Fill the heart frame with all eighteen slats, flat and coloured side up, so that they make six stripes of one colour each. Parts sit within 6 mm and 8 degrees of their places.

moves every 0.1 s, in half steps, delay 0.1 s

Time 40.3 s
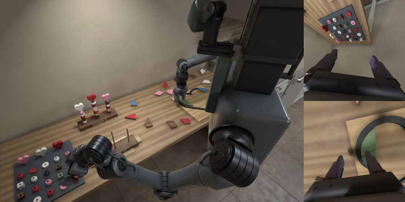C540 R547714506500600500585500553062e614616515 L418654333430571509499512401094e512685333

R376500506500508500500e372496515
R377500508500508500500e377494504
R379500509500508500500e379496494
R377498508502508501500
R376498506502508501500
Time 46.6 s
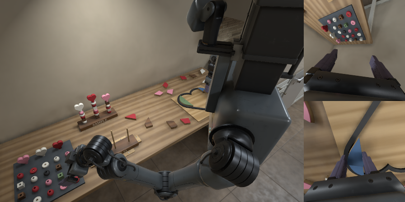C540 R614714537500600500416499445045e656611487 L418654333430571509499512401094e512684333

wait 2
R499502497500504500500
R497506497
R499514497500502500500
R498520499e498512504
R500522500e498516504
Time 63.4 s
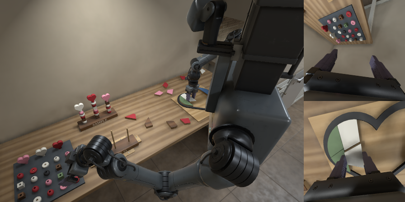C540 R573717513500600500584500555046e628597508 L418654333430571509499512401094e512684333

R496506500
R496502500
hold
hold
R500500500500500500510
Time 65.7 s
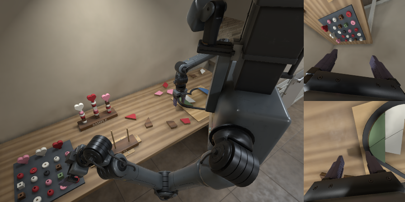C540 R545714494500600500587500550062e608615517 L418654333430571509499512401094e512684332

R388500422500508500500e364568496
R390500422500508500500e355530488
R389498424500508500500e354504479
R390500422500508500500e356488467
R393504424500506500500e364474457
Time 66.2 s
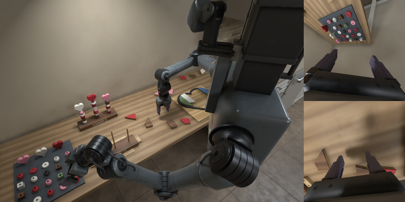C540 R514714472500600500591500542062e570630515 L418654333430571509499512401094e512685333

R408510435500506500500e385470453
R428516450e410470455
R457518469500502500500e447478471
R478514484499502502500e476490485
R493508495
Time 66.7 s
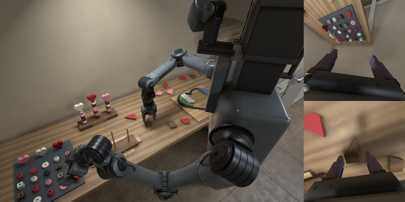C540 R492717456501600501592499538062e542623503 L418654333430571509499512401094e512684333

hold
hold
hold
R496516498
R495530496500500500476
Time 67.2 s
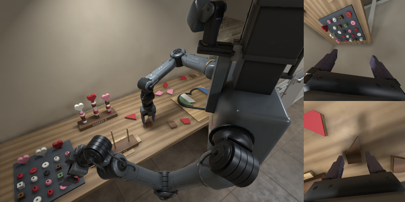C540 R491718456500600500593500538062e541623502 L418654333430571509499512401094e512684333

R497524497
R500510500
hold
hold
hold
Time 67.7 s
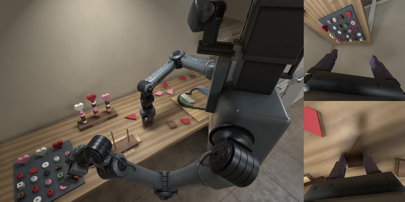C540 R491722456500600500593500538047e540625501 L418654333430571509499512401094e512684333

hold
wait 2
R500484500500500500490
R500468500
R508458506500506500500e507464509
R522458514501516498500e515456515
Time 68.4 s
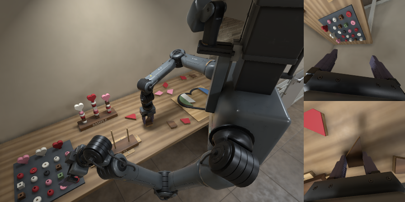C540 R491718456500600500593500537046e540623502 L418654333430571509499512401094e512684333

R543468531500532500500e538464527
R570482545498550499500e567472542
R592492559498566499500e594486549
R602498566498574499500e616500550
R606500567500578500500
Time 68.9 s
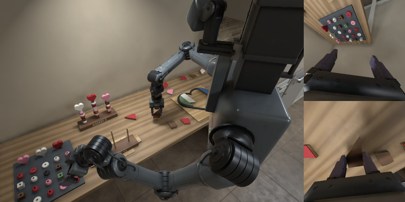C540 R509711467500600500600500493046e555615511 L418654333430571509499512401094e513684333

R608500568501578498500
R610500569501578498500
R611500567500580500500
R610500562500580500500
R611502561499578497500
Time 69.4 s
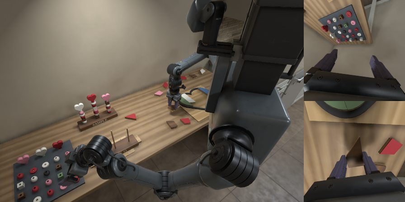C540 R539711486500600500567500425046e595616518 L418654333430571509499512401094e512684333

R613502561500578500500
R614500560500580500500
R615500556500580500500
R613500555500578500500
R616500554501578498500
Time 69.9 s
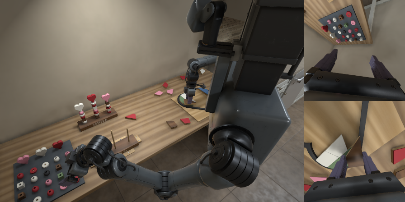C540 R570712503499600500496499400046e635615506 L418654333430571509499512401094e512684333

R617500552501578498500
R616500550500578500500
R612500548500574500500
R597504542500564500500
R577508533500552500500e528506460
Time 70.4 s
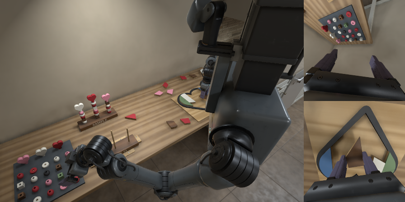C540 R602712517500600500430499429046e657610486 L418654333430571509499512401094e512684333

R549510519501532498500
R523508508501514498500
R507504505
R501500503500502500500
R500500500
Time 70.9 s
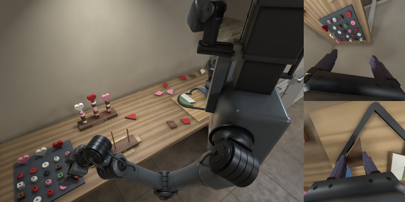C540 R611714521500600500416500445046e662611480 L418654333430571509499512401094e512684333

hold
hold
R498502499
R498504499
R498510499
R500516500
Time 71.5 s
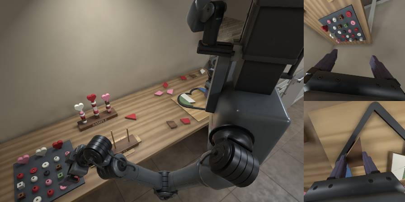C540 R611714521500600500416500446046e661611480 L418654333430571509499512401094e512684333

R500518500
R500516500
R502512501
R504506502
hold
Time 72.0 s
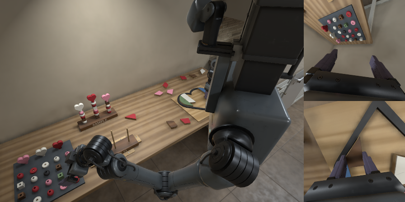C540 R611718521500600500416500446046e661612481 L418654333430571509499512401094e512684333

hold
hold
R500500500500500500510
R500500500500500500509
hold
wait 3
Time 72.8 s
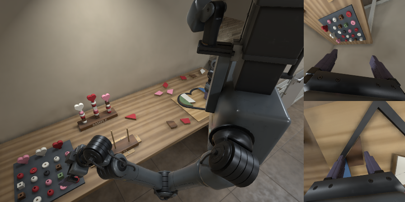C540 R611719521500600500416500446056e661612481 L418654333430571509499512401094e512684333

hold
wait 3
R500488500500498500507
R500478500
R491478505500494500500
R477482512500484500500
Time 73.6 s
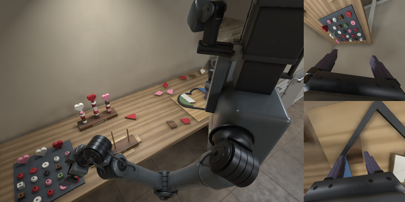C540 R611716521500600500417500444055e661611481 L418654333430571509499512401094e512684333

R452490530500466500500e469504543
R428498545500450500500e451510564
R405498559500434500500
R394498565500422500500
R388500569500418500500
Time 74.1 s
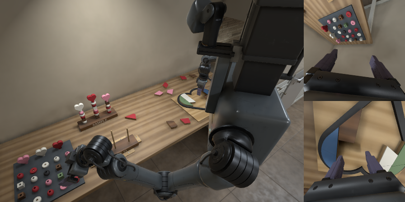C540 R593714532500600500450500413062e650611494 L418654333430571509499512401094e512685333

R388502569500418500500
R388500569502420501500
R390500570502418501500
R390500570500418500500
R388500569500418500500
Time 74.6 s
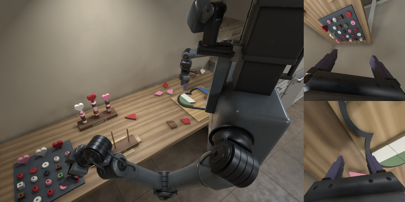C540 R561714552500600499527499404062e620614513 L418654333430571509499512401094e512685333

R388500569502418501500e369518522
R393504567503422499500e355516510
R407508560503432499500e358516496
R428518547502446501500
R456516531502466501500
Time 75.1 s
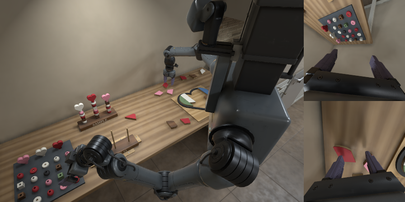C540 R532715568500600499583499444062e581620518 L418654333430571509499512401094e512684333

R482514516503484499500
R496508509503494499500
hold
hold
hold
R500516500
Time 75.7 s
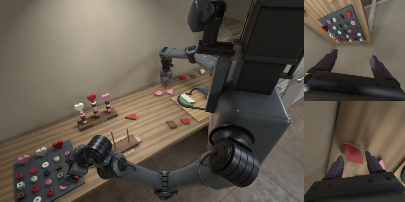C540 R528718572501600500589499455062e568623515 L418654333430571509499512401094e512684333

R499530497500500500476
R500524496
R500508500
hold
hold
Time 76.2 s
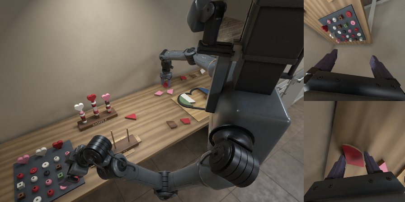C540 R528722571501600500589500455047e567626514 L418654333430571509499512401094e512684333

hold
hold
hold
R500484500
R503468499
R509458495499496502500
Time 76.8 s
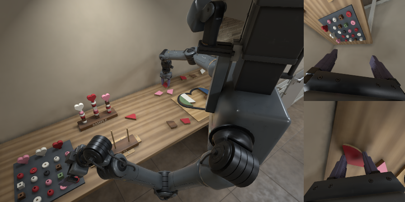C540 R528721571501600500589499455046e567625515 L418654333430571509499512401094e512684333

R519460486500488500500
R540470467500476500500
R560480447498464499500
R579490432498452499500
R588498420498444499500
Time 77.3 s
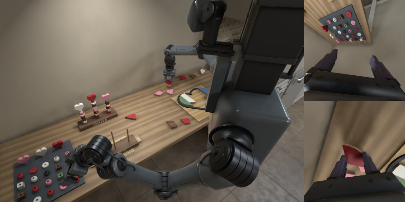C540 R537712564501600500596500471046e588618518 L418654333430571509499512401094e512684333

R593502416499442502500
R593502416497442501500
R593500416498442499500e609494464
R588502420498442499500e600496454
R577506431498450499500e583496457
